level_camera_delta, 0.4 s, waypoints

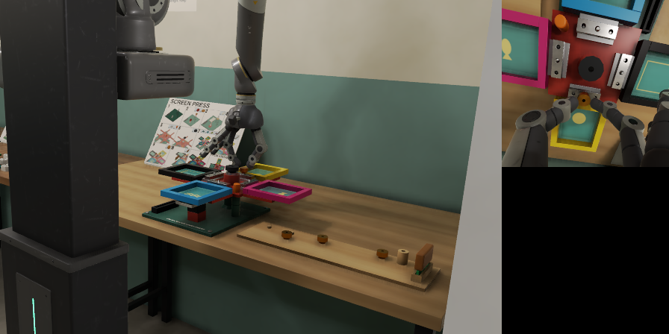R -7 325 1489, 0 100 0, -90 0 43, 20, tips 0 -25 175, 30 124 158, 0 19 177, -30 123 158. Base. Camera 1267, 1 22 97, 100 -5 0

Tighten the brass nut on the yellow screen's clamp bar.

R500501498500406500502t500501501i500501499m500501501r500501498 B500500500
